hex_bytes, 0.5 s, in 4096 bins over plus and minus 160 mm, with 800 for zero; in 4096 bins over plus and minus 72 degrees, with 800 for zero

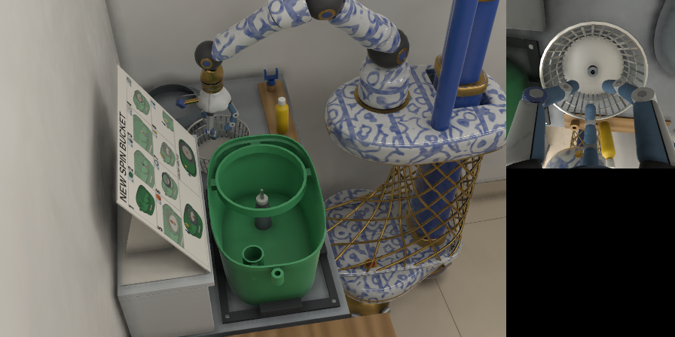R -154 1270 1378, 0 100 0, 26 0 97, 40, tips 0 -28 146, 24 14 146, -24 13 146. Base. Camera 1386, -3 72 69, 100 4 0

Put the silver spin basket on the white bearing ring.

81C81C87F800800800B88800800800800800800800800800800800800
